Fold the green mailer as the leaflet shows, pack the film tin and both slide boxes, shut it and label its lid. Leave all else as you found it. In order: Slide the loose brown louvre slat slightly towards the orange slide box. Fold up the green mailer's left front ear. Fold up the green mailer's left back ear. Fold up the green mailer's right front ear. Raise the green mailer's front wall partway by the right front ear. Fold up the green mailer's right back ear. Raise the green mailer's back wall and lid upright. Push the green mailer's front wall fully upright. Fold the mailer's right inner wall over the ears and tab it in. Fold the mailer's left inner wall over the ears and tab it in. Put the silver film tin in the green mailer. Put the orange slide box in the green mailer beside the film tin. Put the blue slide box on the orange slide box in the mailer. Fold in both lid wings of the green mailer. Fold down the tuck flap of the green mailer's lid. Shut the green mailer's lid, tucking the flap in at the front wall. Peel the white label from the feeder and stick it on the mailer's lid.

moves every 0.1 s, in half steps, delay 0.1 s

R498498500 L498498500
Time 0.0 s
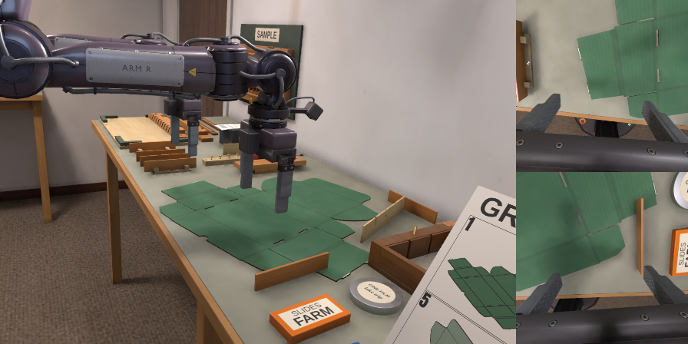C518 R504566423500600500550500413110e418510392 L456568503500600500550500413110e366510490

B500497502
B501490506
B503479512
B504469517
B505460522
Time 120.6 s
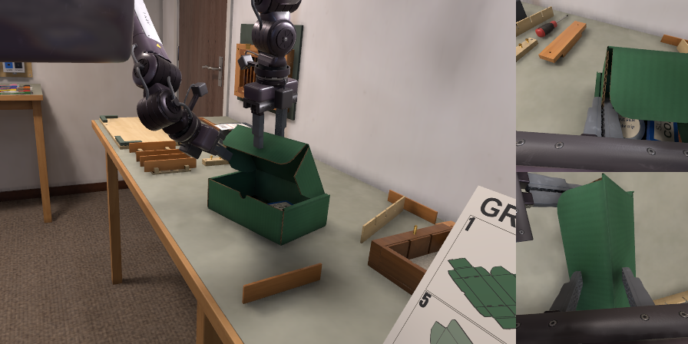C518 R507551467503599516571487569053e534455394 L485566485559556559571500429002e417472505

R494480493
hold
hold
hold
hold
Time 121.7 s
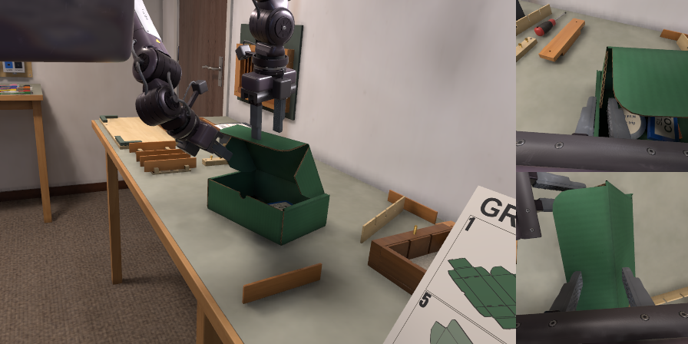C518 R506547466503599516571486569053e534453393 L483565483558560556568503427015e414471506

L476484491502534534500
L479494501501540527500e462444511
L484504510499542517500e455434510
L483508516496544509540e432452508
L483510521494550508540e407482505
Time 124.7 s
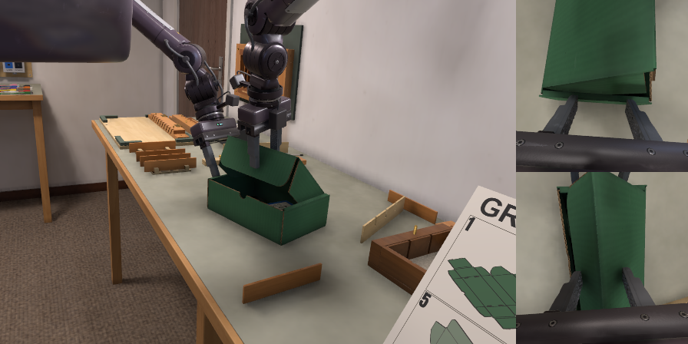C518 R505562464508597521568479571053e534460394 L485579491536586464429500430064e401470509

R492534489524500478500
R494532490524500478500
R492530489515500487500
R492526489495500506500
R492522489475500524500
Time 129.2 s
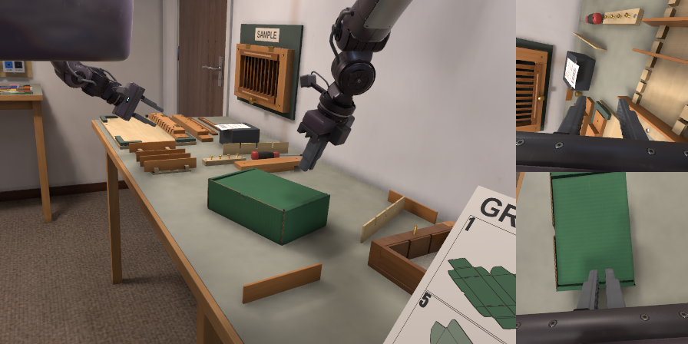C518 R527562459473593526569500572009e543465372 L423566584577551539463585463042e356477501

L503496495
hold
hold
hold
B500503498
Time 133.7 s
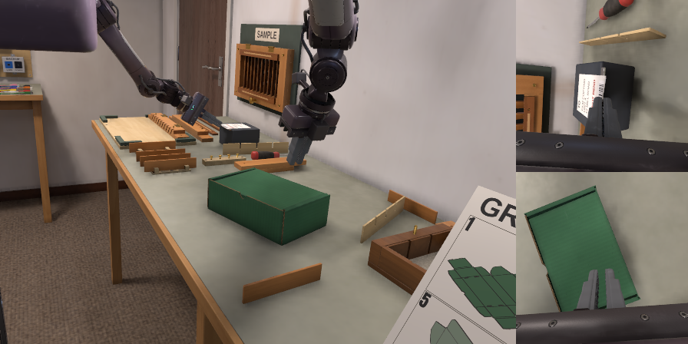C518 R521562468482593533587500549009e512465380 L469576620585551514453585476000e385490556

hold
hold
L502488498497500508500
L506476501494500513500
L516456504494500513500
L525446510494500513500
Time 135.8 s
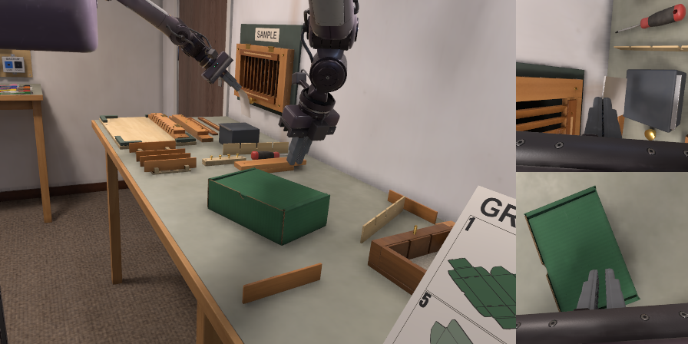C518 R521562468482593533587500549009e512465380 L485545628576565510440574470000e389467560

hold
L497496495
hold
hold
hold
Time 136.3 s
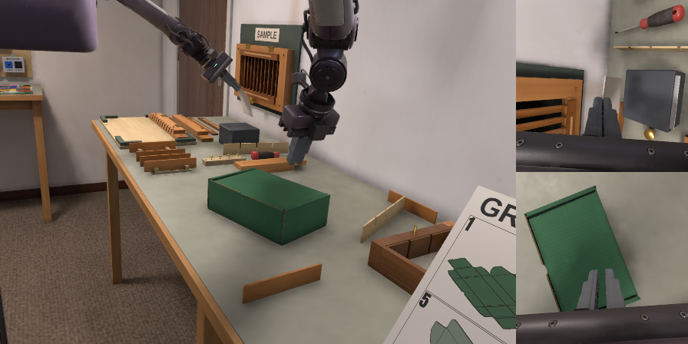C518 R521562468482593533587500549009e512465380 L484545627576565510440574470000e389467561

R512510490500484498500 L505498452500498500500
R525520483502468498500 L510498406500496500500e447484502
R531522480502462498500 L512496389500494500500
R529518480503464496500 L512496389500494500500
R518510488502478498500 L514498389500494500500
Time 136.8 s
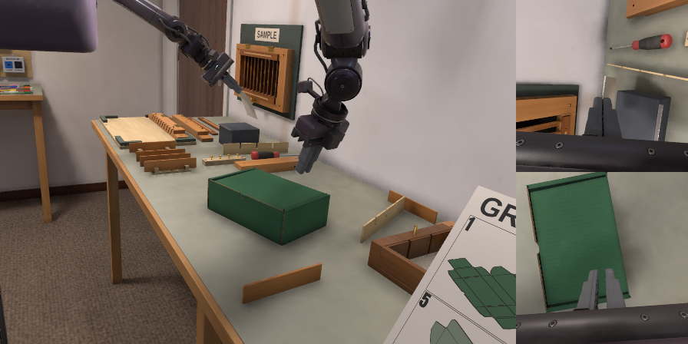C518 R527566465476593529574498567009e512465384 L486545609575565513442574468000e379464561

L514502391500494500500
L514500393500494500500
L512500393498494500500
L512500391498494500500
L512502391500494500500e520496505
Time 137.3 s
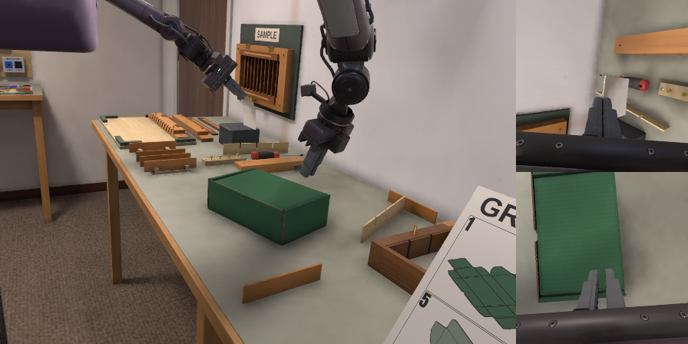C518 R528567465475593528570498571009e512465387 L490545580574565517444574464000e371465560

L514500391500494500500
L516500391500494500500
L514502391500494500500
L512500391500494500500
L512500393500494500500e564504501
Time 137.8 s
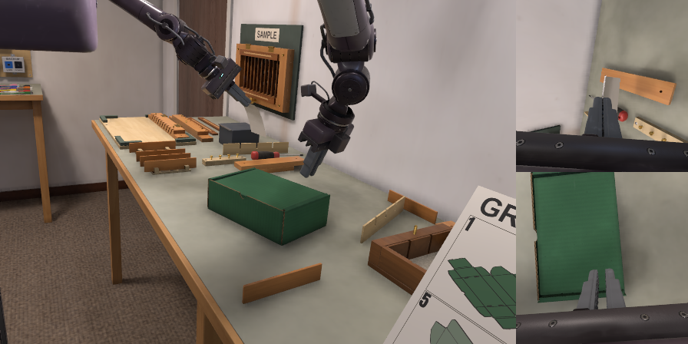C518 R528567465475593528570498571009e512465387 L494546551573565522446574460000e377465561

L514500393500494500500e579500501
L514500393500494500500
L514502393500494500500
L512502393500494500500
L512500393500492500500
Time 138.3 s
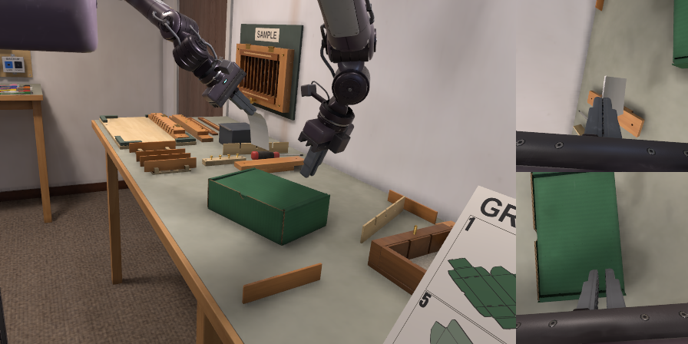C518 R528567465475593528570498571009e512465387 L498546522572565526448574457000e397467559

L512502393500492500500
L514502391500494500500e595582441
L512500391500494500500e585610419
L512500391500492500500e564644394
L520504394e530652375
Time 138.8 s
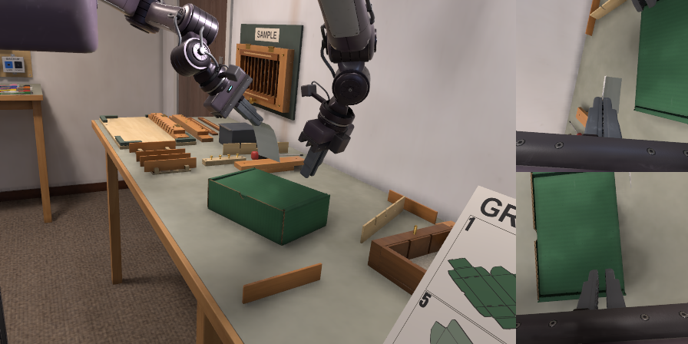C518 R529567465475593528570498571009e512465387 L502547492570565530452574454000e422488546

L529506401502494500500e517614383
L542510417e538534423
L554510437
L539506469
L513500494
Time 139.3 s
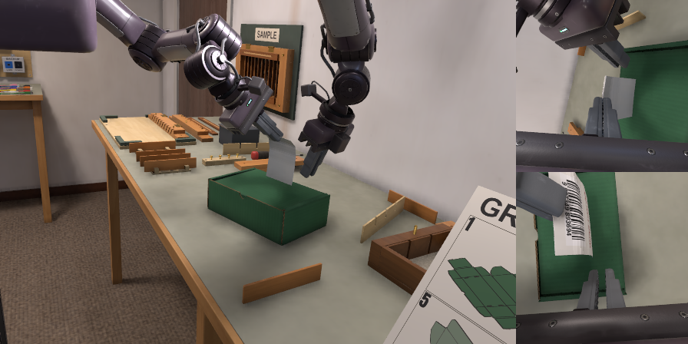C518 R529567464475592528570497571009e512465387 L514550469569565534453574452000e432510520

hold
hold
R496496499500500498500
hold
L498500500
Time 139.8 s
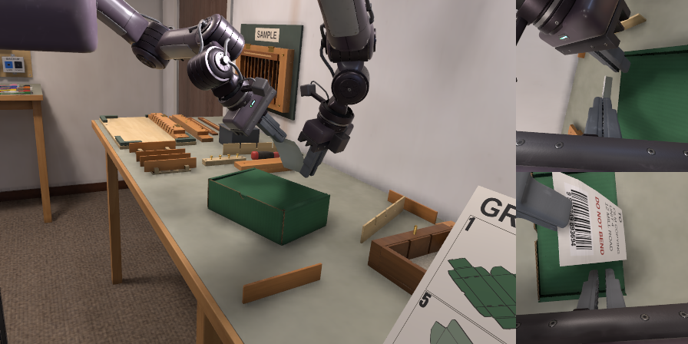C518 R528567464475593528570497571009e512465387 L514550470569564533453574453000e434508520

L498500502
hold
L495498503
hold
hold
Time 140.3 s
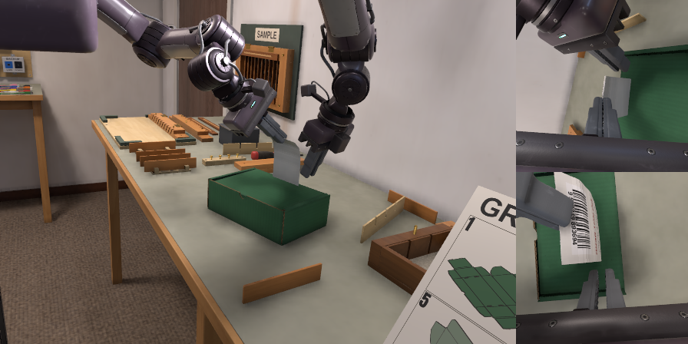C518 R529567464475593528570497571009e512465386 L514550470569565533453574453000e434507520

L492512499
L488526496500498500500
L480530487
L473528476498500500500
L470528473
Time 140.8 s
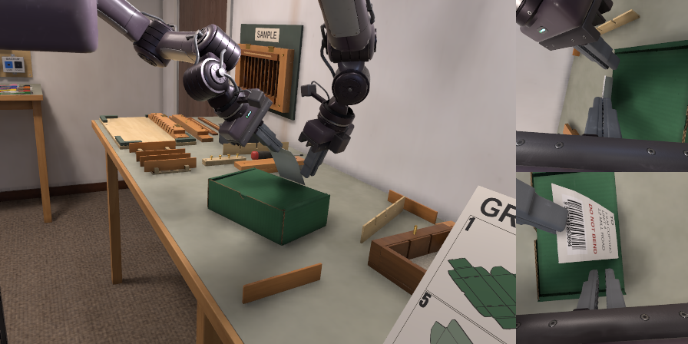C518 R529567464475593528570497571009e512465386 L512556468568565534453574452000e435507520

L471530476
L475534478
R496500501 L480534483
R489506508 L484534488
R481510517 L487532490
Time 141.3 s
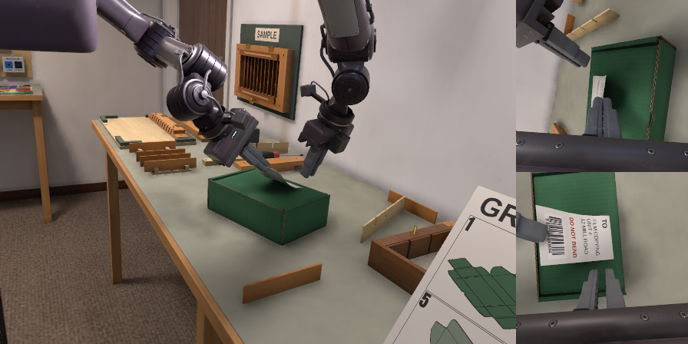C518 R528567464475593528570497571009e512465386 L505565462569565533453574452000e436507517

R477512521 L489530492
R477514521 L491528493
R477512521 L493524495
R479510519 L493520495
R486506512 L494510497
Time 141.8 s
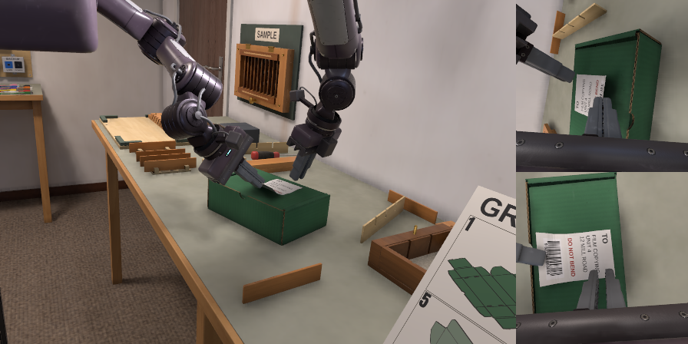C518 R523571470475593528570497571009e512468390 L504573460569565533453574452000e439505515

R493502503
hold
hold
hold
hold
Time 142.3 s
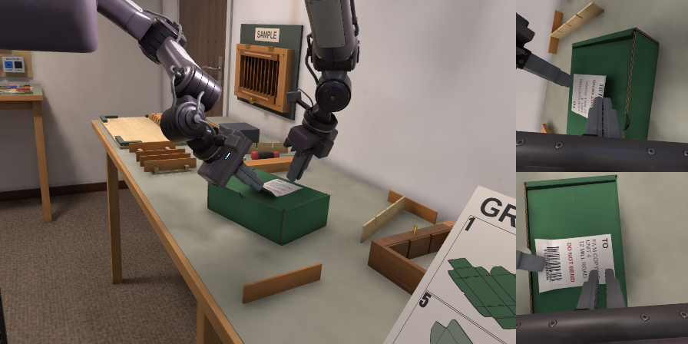C518 R522572471475593528570497571009e512469391 L503574459568565533453574452000e439505515

R498496502
hold
hold
hold
R473512520498498500500
R452526536
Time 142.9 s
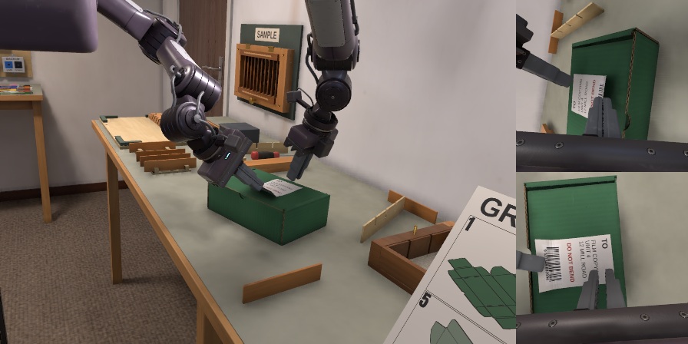C518 R522571471475593528570497571009e512468391 L503574459568565533453574452000e439505515

R462530527
R485524508 L498500502500500500515
R496512499
hold
hold
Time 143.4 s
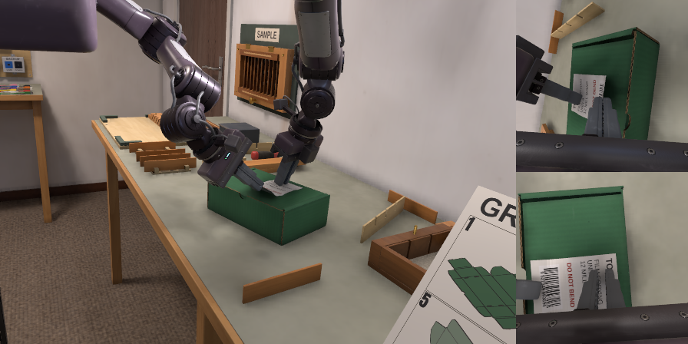C518 R516577476475593528569497572009e511472396 L503574460569565533454574452000e440504515

hold
L496498499
hold
L498496502
L492492503498500500500
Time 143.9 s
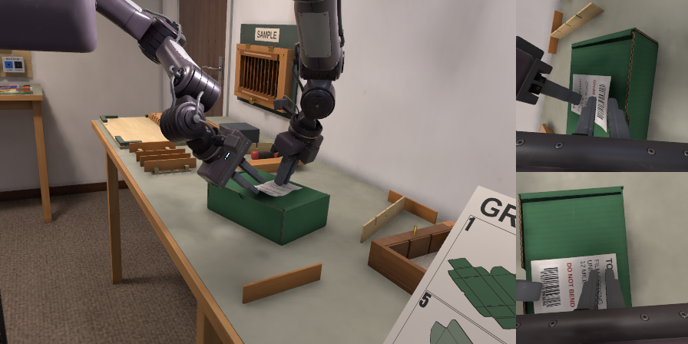C518 R516577476475593528569497572009e511472396 L503574459568565533453574452015e439505514

L465482505487498504500
L437470515477496509500
L424466537472494510500
L423466556470494510500e412512578
L426468562470494510500e410496578
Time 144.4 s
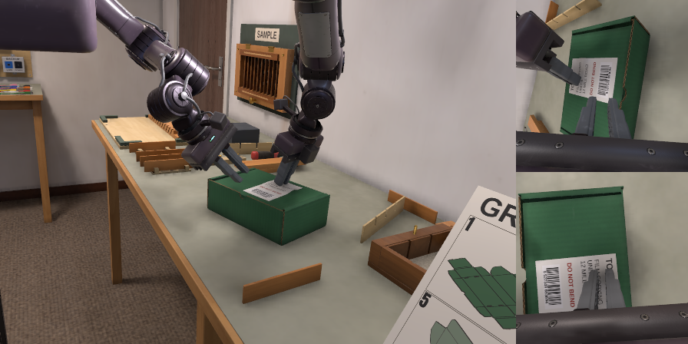C518 R516577476475593528569497572009e511472396 L492569463564573525451564440015e427511525

R496506497 L428468562472494510540e404490573
R487496490e501492496 L434470567476490513540e402502548
R479486479 L441474570482488516540e419508527
R475484474 L452478566489490517540e468478528
R475492474 L463482559496490516532e514432544
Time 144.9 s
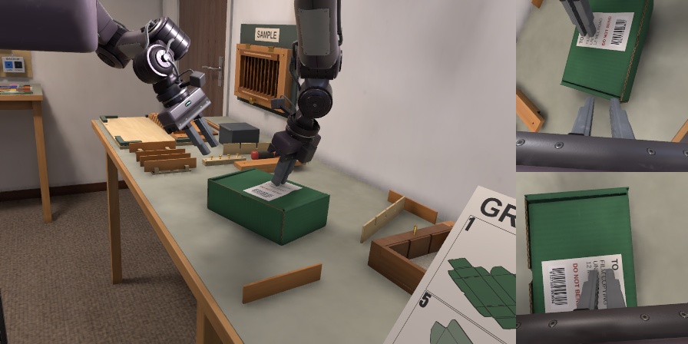C518 R514576474475593527569498572009e511471393 L474560481554584510450541424028e402511541

R477504474 L469484560498488516500e519410551
R484514482 L463482571497486520500e499408550
R491518493 L459480575497486522500e478420543
R494512499 L470486550498490514500e480452523
R494504497 L489496517499496506500
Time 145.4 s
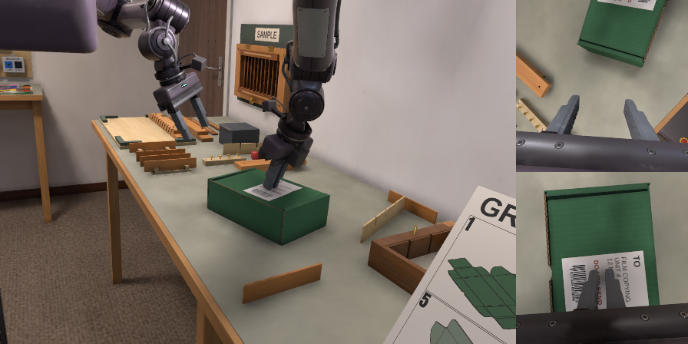C518 R509577469475593527570498572009e512471388 L464555499538592512453530417060e400490554

R487494490 L500500502
R479484481500500502500
R472486472
R466498467
R475512476
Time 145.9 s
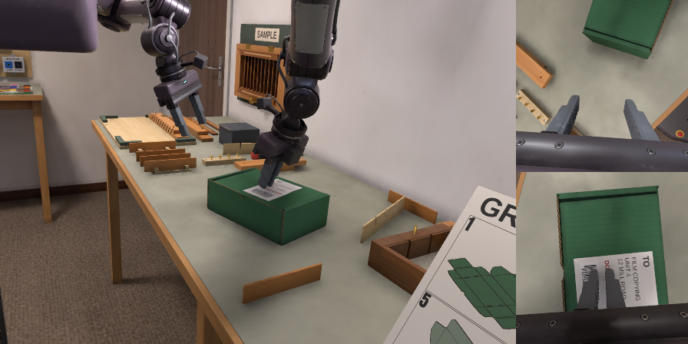C518 R506575466475593527570498572009e512470384 L463555502536593512454529416060e399488555

R490518488
R499514496
hold
hold
hold
hold
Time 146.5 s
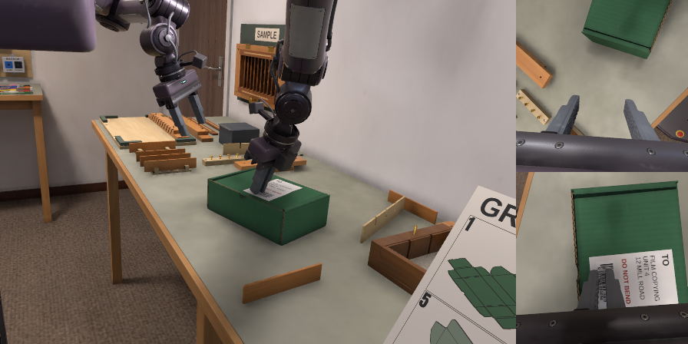C518 R502577463475593528570498572009e511471381 L462555502536593512454529416060e399488555

L502500498
hold
hold
hold
R512474486499504496500
R525444469499508494540
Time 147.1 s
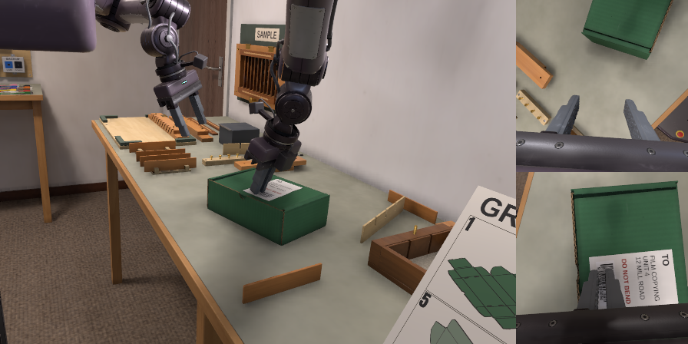C518 R503577462475593527570498572009e511471381 L463555502536593512454529416060e399488555

R542436449501510492540e496456441
R551448431499508492540
R555454425499508494540
R557458427499510494540
R557458429499510494540
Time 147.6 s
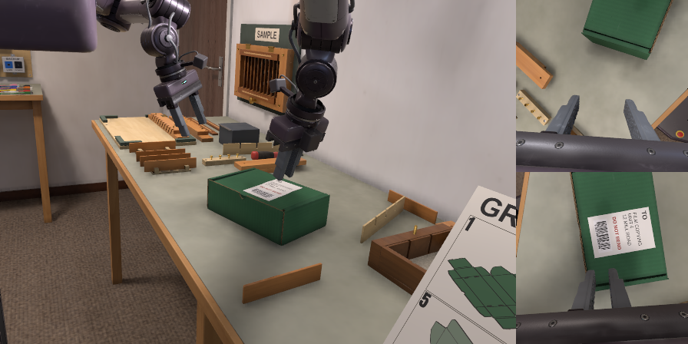C518 R516562446484594529575493565025e509462364 L463555502536593512454529416060e399488555

R557458429499508494528
R557458429499508492500e475482452
R552460433499508492500e476482458
R530474460
R508492487
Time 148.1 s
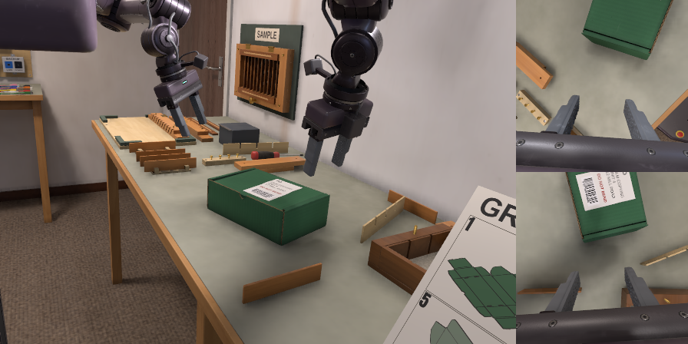C518 R531551428493595530580488559060e501457348 L463555501536593512454529416060e399488555

R498500502500502500500
R497500504
hold
hold
hold
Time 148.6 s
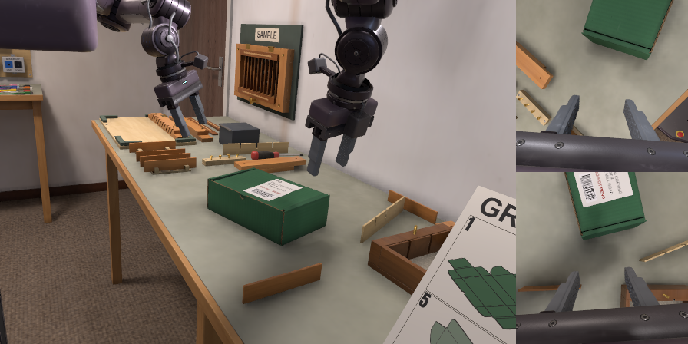C518 R532552428493595530580488558060e501457347 L463555502536593512454529416060e399488555

hold
hold
hold
hold
hold
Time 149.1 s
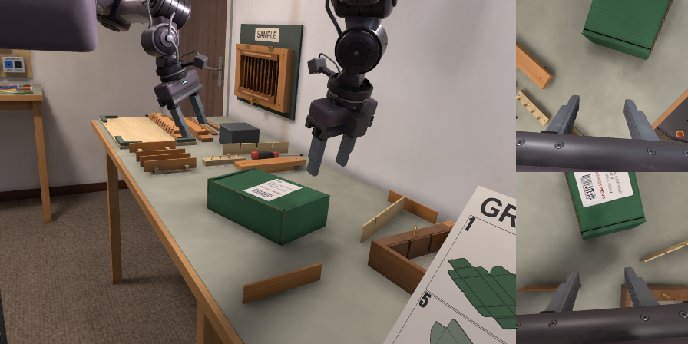C518 R532551428493595530580488558060e501457347 L463555502536593512454529416060e399488555

hold
hold
hold
hold
hold
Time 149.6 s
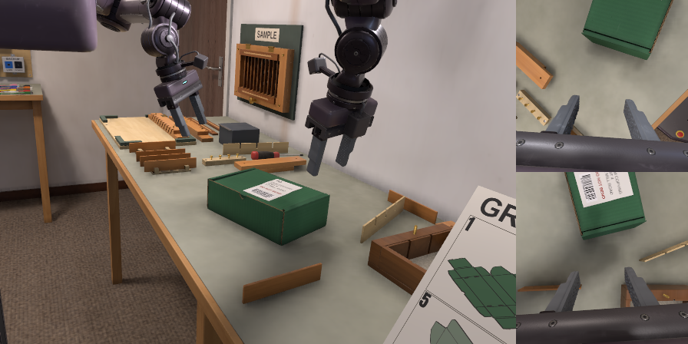C518 R532551428493595530580488558060e501457347 L463555502536593512454529416060e399488555

done
